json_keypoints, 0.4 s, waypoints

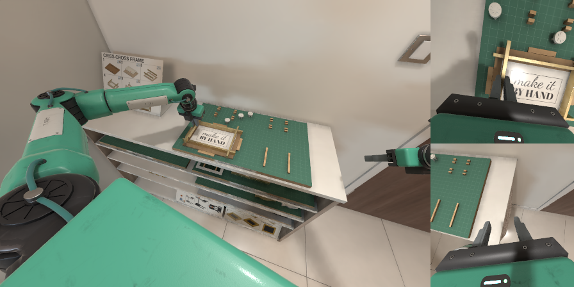R 655 -285 965, 50 29 -82, 51 -86 0, 52. L 594 410 877, 26 4 -96, 16 -99 0, 7. Base. Camera 124 39 1376, 59 33 -74, 48 -88 0
{"right": {"points": [595.7, -320.2, 1062.9, 636.8, -254.3, 964.6, 673.4, -316.0, 964.8]}, "left": {"points": [562.8, 405.4, 993.1, 596.4, 397.1, 877.4, 592.1, 423.7, 877.4]}, "base": [0.0, 0.0, 0.000]}

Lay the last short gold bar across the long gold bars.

{"right": {"points": [595.3, -320.4, 1063.1, 636.4, -254.3, 965.0, 673.1, -316.1, 965.0]}, "left": {"points": [562.7, 405.1, 986.9, 595.9, 400.2, 871.2, 592.7, 420.0, 871.2]}}
